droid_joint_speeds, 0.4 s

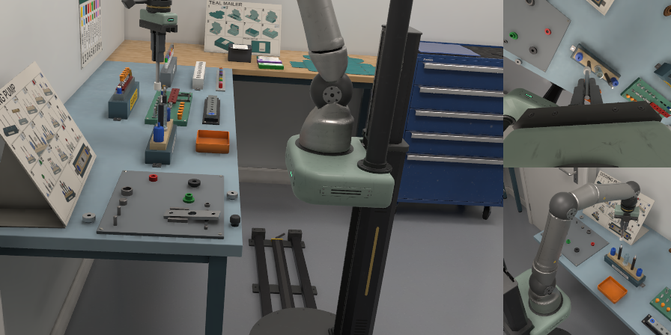R joints 7 13 3 96 -1 70 -44, 514 -35 279, 0 0 -100, 65 -76 0, 9. Torso joints 544. Base. Camera 348 1527 598, -7 -93 -37, -100 4 7

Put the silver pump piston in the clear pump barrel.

[0.20, 0.04, -0.10, 0.12, 0.02, -0.17, -0.30, 1.00, 0.000, 0.000, 0.000, 0.000]
